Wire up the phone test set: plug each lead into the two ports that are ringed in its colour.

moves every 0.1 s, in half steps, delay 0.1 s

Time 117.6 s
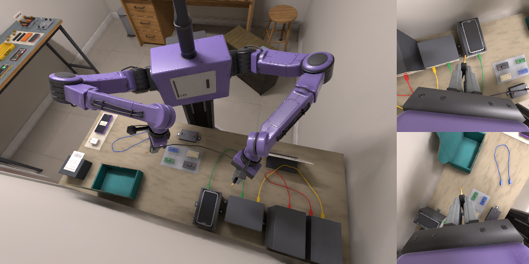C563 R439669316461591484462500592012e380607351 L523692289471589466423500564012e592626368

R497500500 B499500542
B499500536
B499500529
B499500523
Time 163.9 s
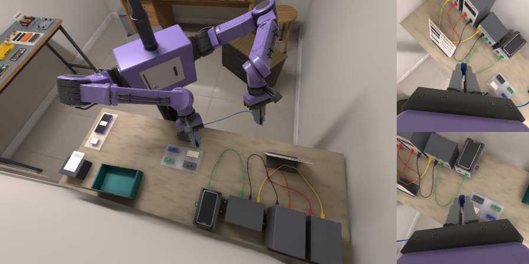C563 R484679319515589458406500466012e396603338 L549665335516591461407500463012e562622438

B546500500
B535500500
B522500500
B510500500
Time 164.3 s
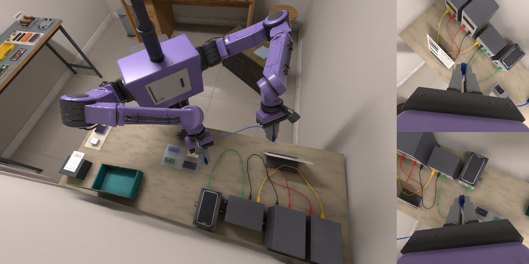C563 R490679305515590458406500466012e401603325 L556665321515591461407500463012e568622426

hold
hold
hold
hold
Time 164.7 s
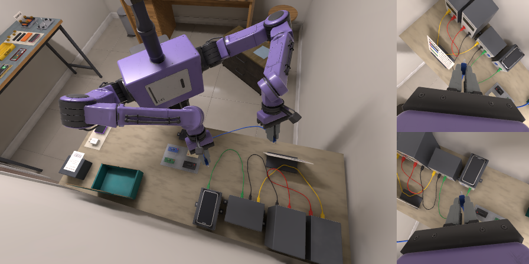C563 R490678305515589457406500466012e403603323 L555664322516590460407500463012e569622424

hold
hold
hold
hold
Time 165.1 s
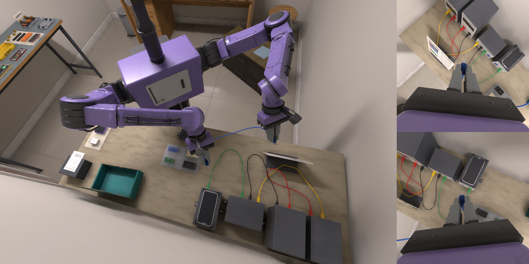C563 R490678304515589458406500466012e402603323 L556665321516591461407500463012e569622424

hold
hold
hold
hold
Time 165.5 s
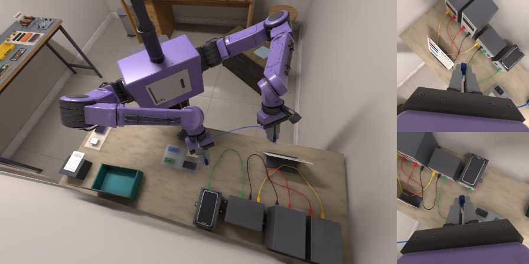C563 R490678305515589458406500466012e402603323 L556665321516591461407500463012e569622424

hold
R504514498500506500500 L495516496500508500500
R509532494500514500500 L490538493500516500500
R518556488500526500500 L485566487500524500500
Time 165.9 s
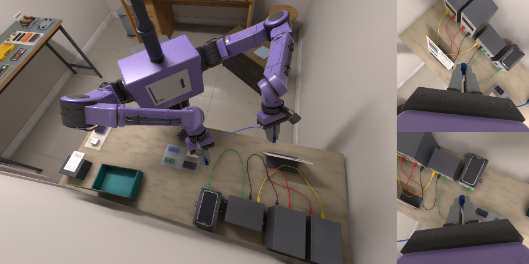C563 R490679305514589457405500468012e403603323 L555666321515591460406500465012e569622423

R524570483500532500500 L484582481500532500500
R527582483500538500500 L482594480499536502500
R529586484500540500500 L480598480499540502500
R529588484498540499500 L477600481499540502500
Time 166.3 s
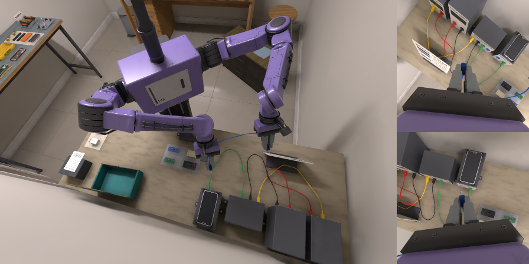C563 R495694301504589456401500490012e416610322 L552682317506591458401500486012e571628421

R529588484498540499500 L475600480498540499500
R529592484500540500500 L475600480498540499500
R528596485501540498500 L477600481500538500500
R525600489503534500500 L478596482499538502500
